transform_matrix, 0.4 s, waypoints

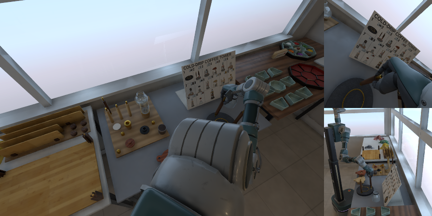R 29 -693 188, 0 0 -100, 68 -73 0, 7, tips 15 31 124, 16 60 125, 7 45 63, -10 43 56, -22 42 50. Base. Head -61 53. Camera 84 -71 804, 29 -53 -80, -88 -48 0
matrix: 0.732 0.681 -0.004 0.029 0.681 -0.732 -0.002 -0.693 -0.004 -0.002 -1.000 0.188; gripper: 0.007; thumb: 0.015 0.031 0.124; index: 0.016 0.060 0.125; middle: 0.007 0.045 0.063; ring: -0.010 0.043 0.056; little: -0.022 0.042 0.050
base: 0.000 0.000 0.000
head: -1.070 0.921

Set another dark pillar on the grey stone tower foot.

matrix: 0.732 0.681 -0.009 0.030 0.681 -0.732 0.014 -0.694 0.002 -0.016 -1.000 0.180; gripper: 0.000; thumb: 0.017 0.045 0.119; index: 0.017 0.047 0.121; little: -0.022 0.042 0.051
head: -1.069 0.921
